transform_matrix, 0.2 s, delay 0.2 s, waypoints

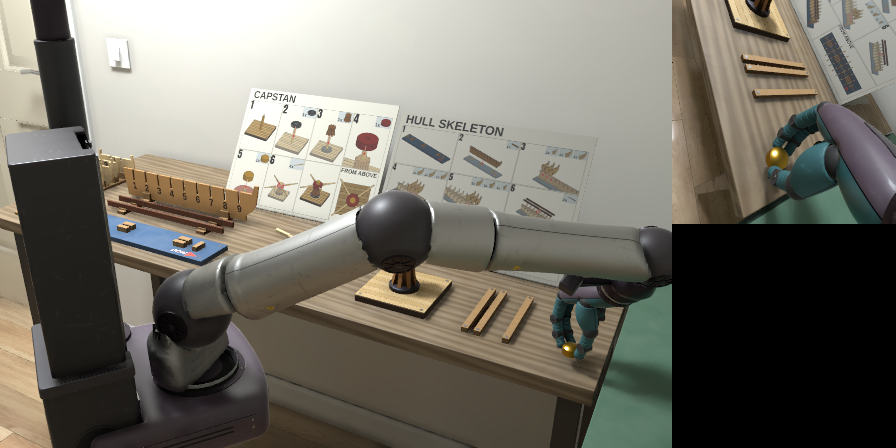R 603 -216 838, 0 0 -100, 17 99 0, 20, tips 15 29 124, 24 64 125, 6 63 125, -10 40 60, -21 39 54. Base. Camera -116 -873 1439, 39 83 -40, 90 -43 -1
matrix: -0.986 0.170 0.000 0.603 0.170 0.986 0.000 -0.216 0.000 0.000 -1.000 0.838; gripper: 0.020; thumb: 0.015 0.029 0.124; index: 0.024 0.064 0.125; middle: 0.006 0.063 0.125; ring: -0.010 0.040 0.060; little: -0.021 0.039 0.054
base: 0.000 0.000 0.000

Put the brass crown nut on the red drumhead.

matrix: -0.954 -0.300 -0.004 0.556 -0.300 0.954 0.000 -0.090 0.004 0.001 -1.000 0.901; gripper: 0.005; thumb: 0.016 0.042 0.120; index: 0.023 0.058 0.123; middle: 0.006 0.058 0.123; ring: -0.011 0.042 0.056; little: -0.021 0.041 0.052
